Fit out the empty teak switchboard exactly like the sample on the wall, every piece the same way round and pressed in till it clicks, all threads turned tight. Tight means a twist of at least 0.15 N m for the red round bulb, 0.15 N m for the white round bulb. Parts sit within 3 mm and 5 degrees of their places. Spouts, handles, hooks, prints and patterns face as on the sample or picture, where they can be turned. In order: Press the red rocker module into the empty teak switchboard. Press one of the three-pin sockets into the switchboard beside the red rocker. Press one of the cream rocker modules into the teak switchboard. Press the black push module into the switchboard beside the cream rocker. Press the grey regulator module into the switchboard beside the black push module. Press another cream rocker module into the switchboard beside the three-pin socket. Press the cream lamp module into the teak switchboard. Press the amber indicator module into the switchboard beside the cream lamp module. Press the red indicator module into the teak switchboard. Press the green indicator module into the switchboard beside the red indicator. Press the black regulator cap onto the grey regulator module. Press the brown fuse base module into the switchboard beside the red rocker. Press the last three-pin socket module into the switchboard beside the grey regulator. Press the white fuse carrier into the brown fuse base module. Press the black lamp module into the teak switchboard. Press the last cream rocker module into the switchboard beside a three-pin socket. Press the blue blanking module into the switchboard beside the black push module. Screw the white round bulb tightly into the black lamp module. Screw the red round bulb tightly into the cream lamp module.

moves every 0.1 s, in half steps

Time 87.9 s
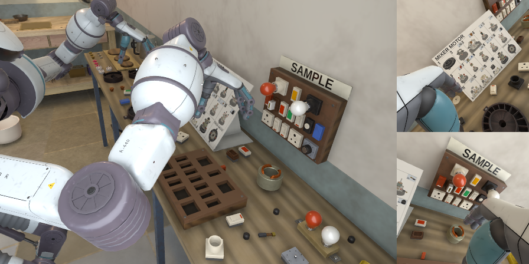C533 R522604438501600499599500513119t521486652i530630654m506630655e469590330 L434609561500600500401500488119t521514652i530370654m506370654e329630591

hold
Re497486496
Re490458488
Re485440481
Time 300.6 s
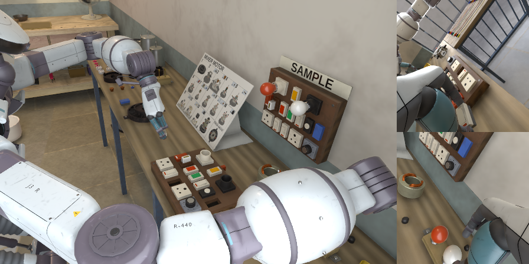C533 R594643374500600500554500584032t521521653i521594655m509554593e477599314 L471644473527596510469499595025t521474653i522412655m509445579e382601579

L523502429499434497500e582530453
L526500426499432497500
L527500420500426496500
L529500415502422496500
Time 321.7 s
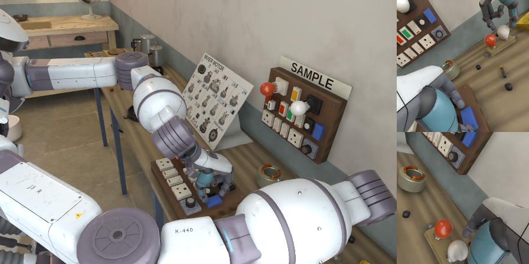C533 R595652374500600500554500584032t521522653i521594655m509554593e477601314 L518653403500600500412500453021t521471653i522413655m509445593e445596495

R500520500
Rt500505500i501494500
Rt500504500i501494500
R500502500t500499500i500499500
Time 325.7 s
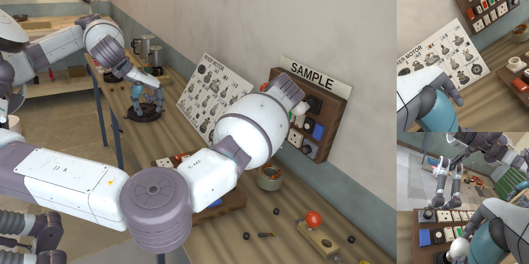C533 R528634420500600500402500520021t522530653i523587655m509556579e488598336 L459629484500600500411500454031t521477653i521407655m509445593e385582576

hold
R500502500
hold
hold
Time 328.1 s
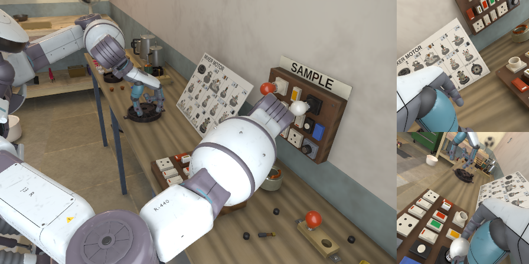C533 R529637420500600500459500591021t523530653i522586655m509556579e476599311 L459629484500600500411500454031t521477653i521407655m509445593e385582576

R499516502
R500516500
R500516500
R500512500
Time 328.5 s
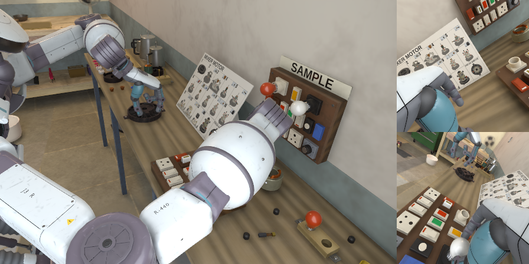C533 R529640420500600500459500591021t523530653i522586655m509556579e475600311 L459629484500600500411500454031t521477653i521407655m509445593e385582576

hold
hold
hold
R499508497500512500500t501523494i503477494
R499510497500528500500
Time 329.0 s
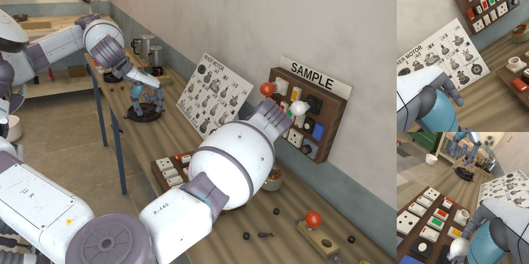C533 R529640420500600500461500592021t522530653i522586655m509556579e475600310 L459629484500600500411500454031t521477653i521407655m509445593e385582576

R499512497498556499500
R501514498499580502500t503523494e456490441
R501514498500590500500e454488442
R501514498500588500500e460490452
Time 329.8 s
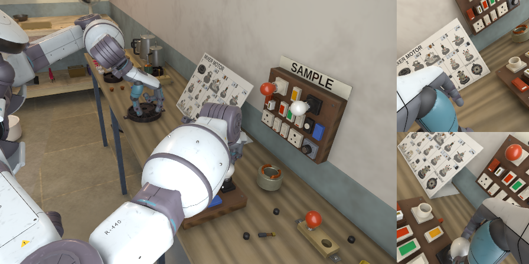C533 R529640420500600500562500579020t521530653i522586655m509556579e464597296 L459629484500600500411500454031t521477653i521407655m509445593e385582576

R500516500498582499500
R500518500497586501500
R500518500497592501500
R500518500497598501500
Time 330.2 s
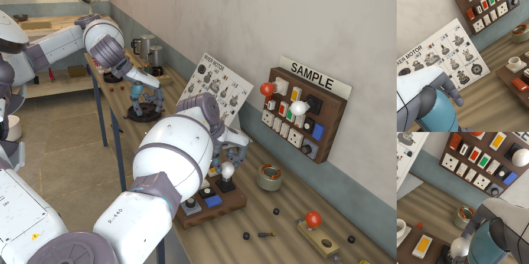C533 R529640420500600501592500538020t521530653i522587655m509556579e468597301 L459629484500600500411500454031t521477653i521407655m509445593e385582576

R500520500497604501500e559492583
R502520501497608503500e564490596
R502520501495608502500e565494605
R502520501494606504500e557480602
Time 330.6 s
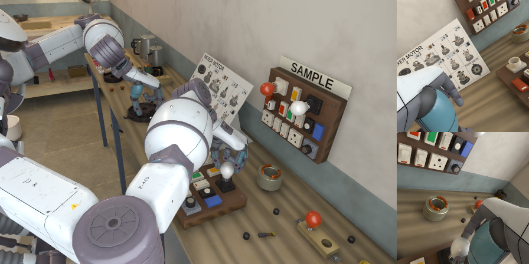C533 R529640420501600502591500459020t521530653i522586654m509556579e479595317 L458629484500600500411500454031t521477653i521407655m509445593e385582576

R502520501494594504500e544458592
R502520501497580503500e529432577 Le502500501
R501520498497572503500e517416569
R501520498497582503500e513408574
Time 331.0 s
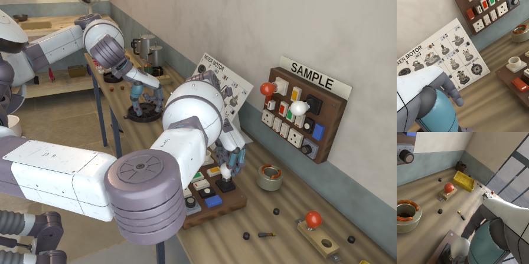C533 R529640420501600501553500415020t521530653i522586654m509556579e485582333 L458629484500600500411500454031t521477653i521407655m509445593e385582576

R503520499498596504500t502520495i503480495e512416582
R503518499498584504500t500508499i501491499e507438567
R503514499498556504500t499500500i500500501e505466544
R503510499499528502500t500499500i500501500e502482525
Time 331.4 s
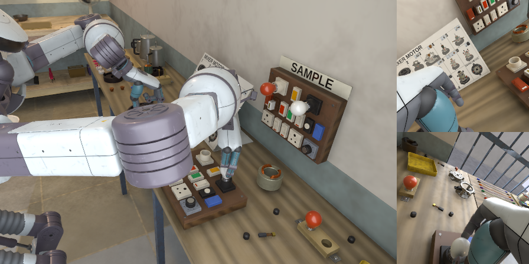C533 R529640420501600500502500400022t521529653i522587655m509556579e487568345 L459629484500600500411500454031t521477653i521407655m509445593e385582576

R503506499e499484513
R500500500499490502500t501500500i500500499e493472506
R500496500500468500500t501499500i500502500
R498498499500438500500t501496500i499505500m500499503e483478469
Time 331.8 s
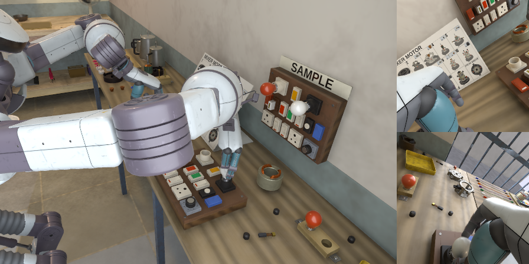C533 R529641420500600500507500400026t521526653i522590655m509556579e486564346 L459629484500600500411500454031t521477653i521407655m509445593e385582576

R499500497500412500500t500495500i499505500m500499507e480498441
R498500499501394498500t500496500m500500507
R500500500503390499500i500501500m500500508
R500498500503390499500m500500507e464542390
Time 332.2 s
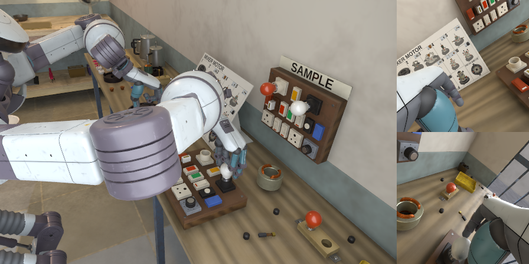C533 R529641420500600499568500427032t521522653i521594655m509555586e481565332 L459629484500600500411500454031t521477653i521407655m509445593e385582576

R498500499503390499500m500499506e460568384
R498500499504390500500e452582380
R499500497504390500500m500500502
R502498496505396498500t500501500
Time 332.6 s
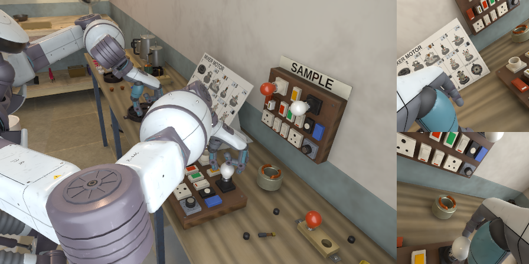C533 R529641420499600498600501494032t521522653i522594655m509554592e472579310 L459629484500600500411500454031t521477653i521407655m509445593e385582576

R501496498505402498500
R500498500504410500500e457532439
R501498498504416500500
R503498499504420500500
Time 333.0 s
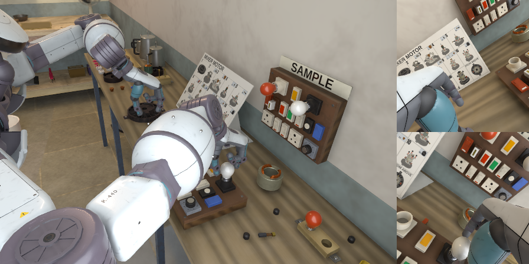C533 R528641420500600498583501556031t521522653i522594655m509554593e464585298 L459629484500600500411500454031t521477653i521407655m509445593e385582576

R503500499504422500500e486510483
R503500499504424502500
R503498499504426502500
R503498499502424501500
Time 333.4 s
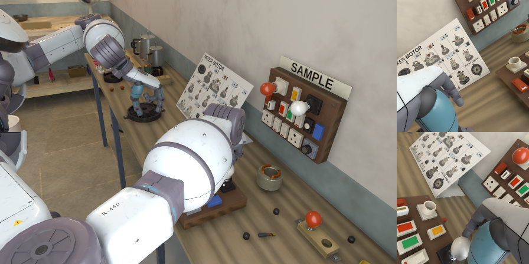C533 R528641420501600499542501591031t521522653i522594655m509554593e463587297 L459629484500600500411500454031t521477653i521407655m509445593e385582576

R503500499502424501500
R502500501501422503500e533504539
R502500501501414503500
R502498501501406503500e550498566
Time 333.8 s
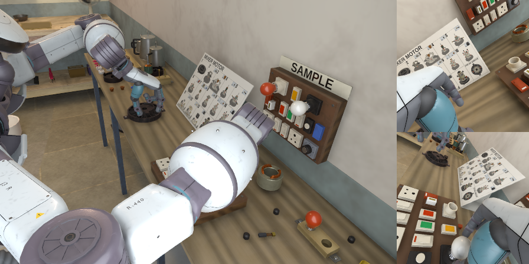C533 R529641420501600500487501599031t521522653i522594655m509554593e469589304 L459629484500600500411500454031t521477653i521407655m509445593e385582576

R502500501499398502500
R501500503499394502500e561494595
R499502502499390502500
R499500502497390501500i500499500e554488605
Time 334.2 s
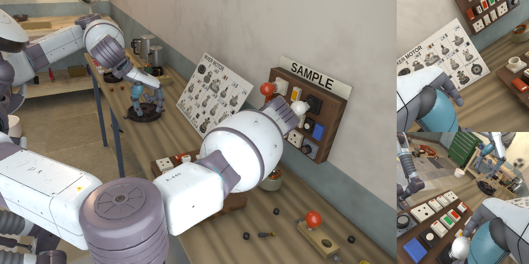C533 R529641419501600501424500565031t521522653i522594655m509554593e480588321 L459629484500600500411500454031t521477653i521407655m509445593e385582576

R499500502497408501500t500504500i500496500e540480588
R501496503497434501500t500505500i500495500
R500496500497462501500i500495500
Rt500504500i501495500
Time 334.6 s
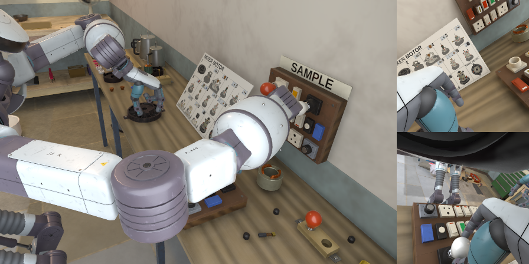C533 R529641420500600501402500521025t521526653i522590655m509554593e486586334 L459629484500600500411500454031t521477653i521407655m509445593e385582576

Rt500503500i501495500
Rt500504500i500499500
Rt501504499i501494499
R500504500498510499500t501513497i502485496m500500497
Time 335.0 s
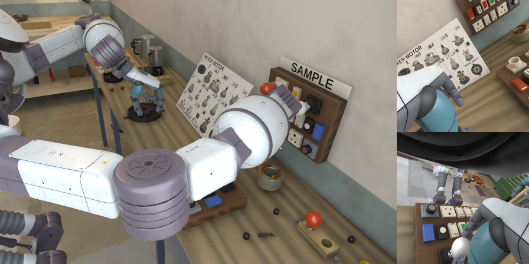C533 R529641420500600500402500520023t521529653i522589655m509554593e486586334 L459629484500600500411500454031t521477653i521407655m509445593e385582576

R500506500498522499500t502521495i503476494m500499496
R500508500500552500500t502522495i503476494e483500455
R503512499500584500500m500500496e467504426
R503512499502606501500m500500496e453508405
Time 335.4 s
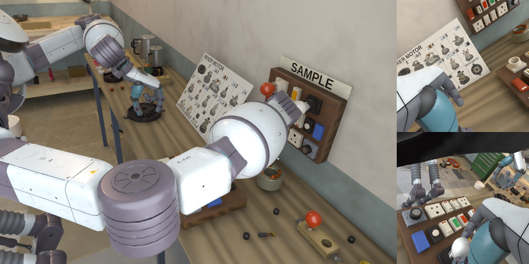C533 R528641420501600499414501551021t521529653i522587654m509554589e483586326 L459629484500600500411500454031t521477653i521407655m509445593e385582576

R503512499502612501500m500500496e443510396
R503512499502610501500m500500496e438506398
R503514497502606501500e439504410
R503512499503598499500t503522494m500500496e443500422
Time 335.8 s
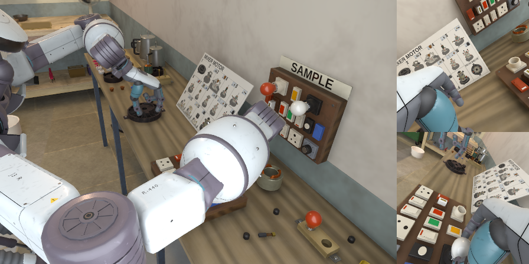C533 R528642420500600498481502598021t521529653i522587654m509554583e472586308 L458629484500600500411500454031t521477653i521407655m509445593e385582576

R501512498503588499500
R501514498503582499500m500501497
R503514499502578501500
R501514498502574501500
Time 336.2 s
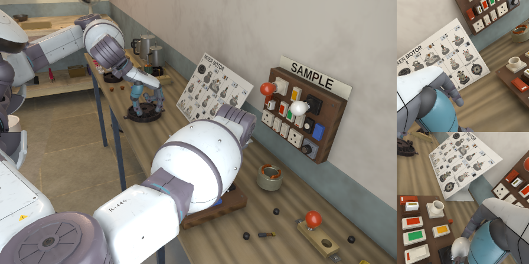C533 R528642420499600499537501593021t521529653i522587654m509555580e464586298 L459629484500600500411500454031t521477653i521407655m509445593e385582576

R501514498500572500500t502522495m500501499
R501514498498572499500
R501514498498576499500e504518500
R501514498500578500500e513522510
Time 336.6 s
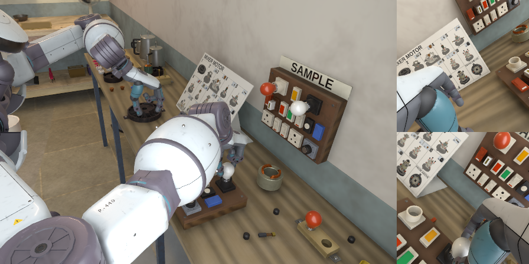C533 R528642420500600500578500562022t521529653i522587654m509556579e463587297 L459629484500600500411500454031t521477653i521407655m509445593e385582576

R501516498500582500500
R501516498497588501500
R501516498496594500500
R501516498496602500500e557476582
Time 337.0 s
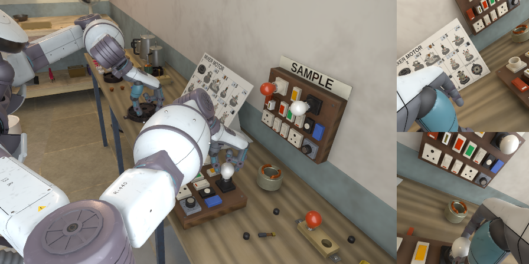C533 R529641420500600501600500505022t521529653i522587654m509556579e469587304 L459629484500600500411500454031t521477653i521407655m509445593e385582576

R501516498497608503500e562470597
R501516498497612503500e563474609
R501518498495614502500e560482612
R500518500495614502500e549456616
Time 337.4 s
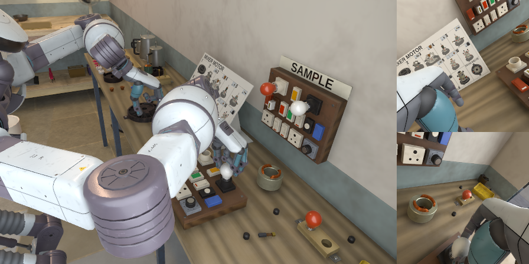C533 R529642420500600502581501441022t521529653i522587654m509556579e481581323 L459629484500600500411500454031t521477653i521407655m509445593e385582576

R500518500495612502500e534424616
R501516498495612502500e524424609
R501514498497604503500t502515497i502485497e514436592
R501512498497578503500t500503500i500496500e510468561
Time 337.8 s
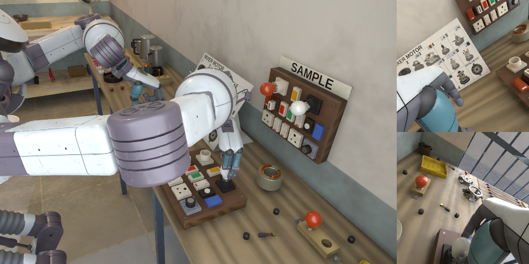C533 R529642420501600501518501402022t521529653i522587654m509556579e485567343 L459629484500600500411500454031t521477653i521407655m509445593e385582576

R500506500497548503500t500499500i500501500e506486536
R500504500498522504500
R500498500499502502500t501499500
R498498499500480500500i500500499
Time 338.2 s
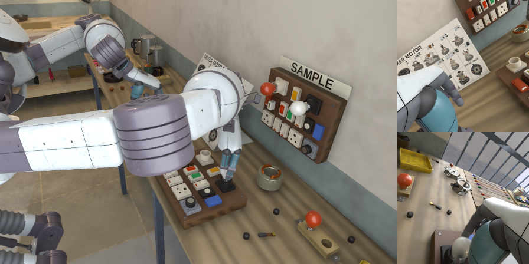C533 R529642420500600500497500400025t520527653i522589654m509556579e486565347 L459629484500600500411500454031t521477653i521407655m509445593e385582576

R498498499500456500500t501497500i500503500
R500498500500426500500t500496500i499504500e484490458
R500500500500404500500
R498500499501392498500m500499505e468496416
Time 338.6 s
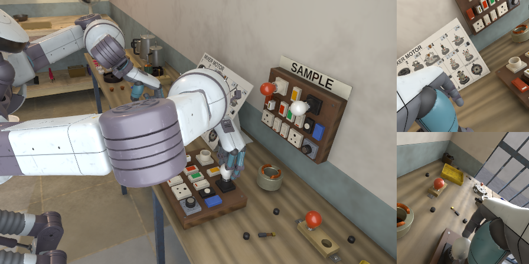C533 R529642420499600499551499414031t521523653i522593654m509556579e483564340 L459629484500600500411500454031t521477653i521407655m509445593e385582576

R498500499503390499500m500500507e467530398
R497498501503390499500m500500507e464560383
R499502497503390499500m500500507e458578378
R501500498504390500500t501500500m500499506
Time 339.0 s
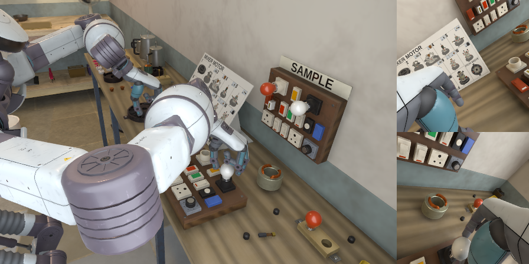C533 R529642420500600498596500474031t521523653i522593654m509555588e477573319 L459629484500600500411500454031t521477653i521407655m509445593e385582576

R499500497504392500500m500499506
R498496499504398500500e443538411
R498498499504406500500
R503498499504414500500
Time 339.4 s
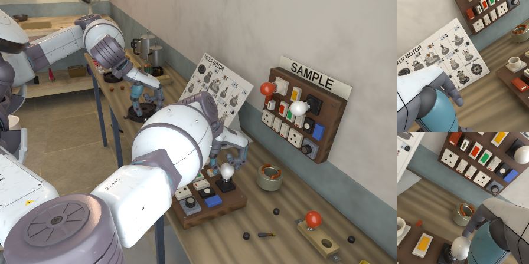C533 R528642420500600498594501535031t521523653i522593654m509554593e467581302 L459629484500600500411500454031t521477653i521407655m509445593e385582576

R503500499506420501500e472524464
R503500499506424501500
R501498498504426500500
R501500498504426502500
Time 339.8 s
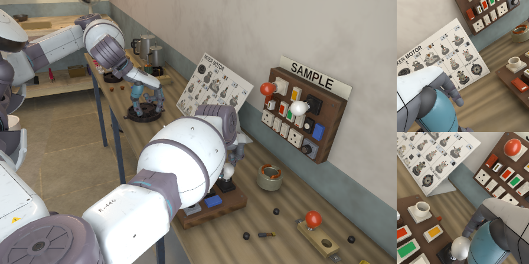C533 R528642420501600499556501583031t521523653i522593654m509554593e463585296 L459629484500600500411500454031t521477653i521407655m509445593e385582576

R503500499504428502500
R504500500501426503500
R502500501501424503500
R501498503501420503500
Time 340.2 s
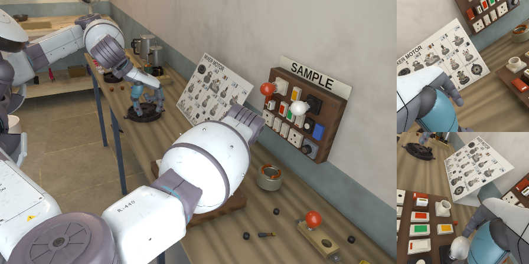C533 R528642420501600499507501600031t521523653i522593654m509554593e466588300 L459629484500600500411500454031t521477653i521407655m509445593e385582576

R502500501501414503500
R502500501501404503500
R501502503501398503500e559498583
R501500503499392502500
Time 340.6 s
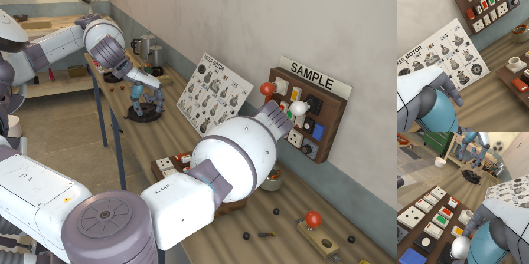C533 R529642420501600501443500582031t521523653i522593654m509554593e475589312 L459629484500600500411500454031t521477653i521407655m509445593e385582576

R501498503497390501500
R499500502497392501500t500501500i500499500e552486604
R499500502497414501500t500504500i501496500
R499498502497440501500e524484559
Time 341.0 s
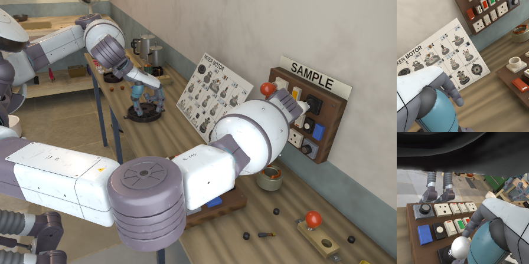C533 R529642420501600501404500529028t522524653i522591654m509554593e485587330 L459629484500600500411500454031t521477653i521407655m509445593e385582576

R498500499497468501500t500504500i501496500
R500500500497488501500t500504500i500496500
Ri500496500
Rt500503500i500501500
Ri500497500
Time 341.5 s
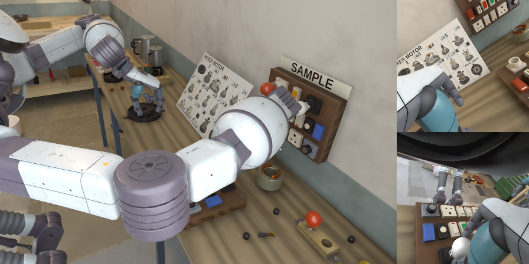C533 R529642420500600500402500520023t522528653i522590655m509554593e487587334 L459629484500600500411500454031t521477653i521407655m509445593e385582576

R500504500500512500500t500511498i501488498m500500497
R500508500500528500500t501519495i502479495m500499496
R500510500500560500500t502522494i503477494e479502449
R502512501500590500500t502523494i503476494m500500496e463504420
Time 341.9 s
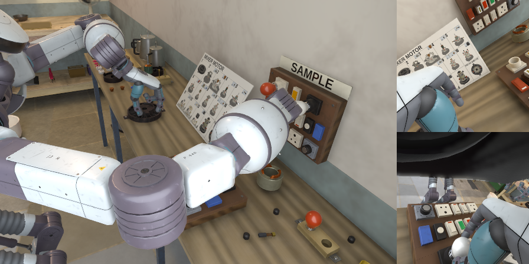C533 R529642420500600500405500532021t521529653i522588654m509554590e485587330 L459629484500600500411500454031t521477653i521407655m509445593e385582576

R503512499500608500500m500500496e452506402
R501512498502612501500m500500496e443510398
R503512499502610501500m500500496e440506403
R503512499502606501500e438504409
